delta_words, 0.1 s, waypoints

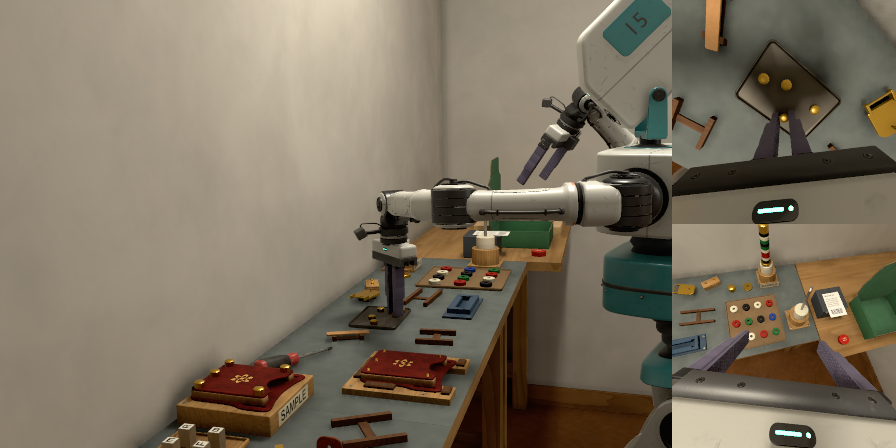R 553 207 1988, -43 82 38, 66 0 75, 128. L 124 477 1633, 0 100 0, -45 0 89, 17. Base. Camera 1338, -1 16 99, 100 4 0

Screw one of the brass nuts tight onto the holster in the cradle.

R right 0 tipaway 0 L up 3 ccw 1 close 9 B500500500
